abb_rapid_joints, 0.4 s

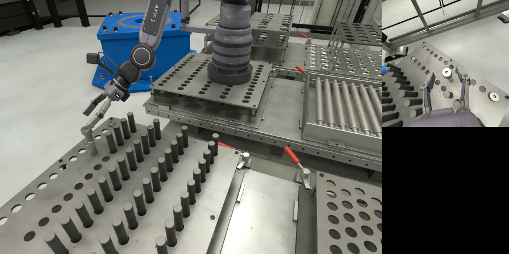R joints 11 65 79 -123 25 -37, 641 -199 215, 63 -49 -61, -62 -79 0, 48. Camera 982 222 546, -73 -31 -61, -39 92 -1
MoveAbsJ [11.1,65.5,79.3,-122.8,25.2,-37.4], vmax, fine, tool0;
g_MoveTo 48.3;

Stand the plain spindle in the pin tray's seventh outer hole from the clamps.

MoveAbsJ [11.6,69.1,75.2,-122.7,24.8,-38.0], vmax, fine, tool0;
